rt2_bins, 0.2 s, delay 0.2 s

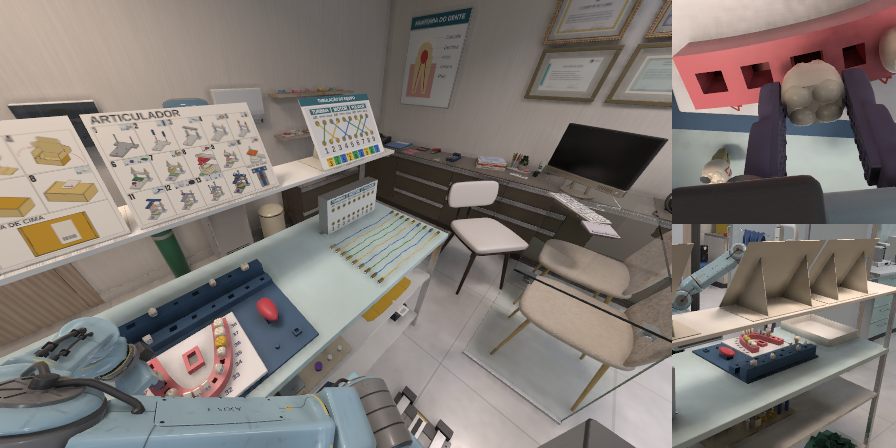R 493 285 89, 4 -18 -98, -97 -24 1, 31. Base. Camera 5 124 697, 61 -57 -56, -68 -73 0

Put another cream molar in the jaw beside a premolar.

0 128 128 125 128 128 128 254 128 128 128
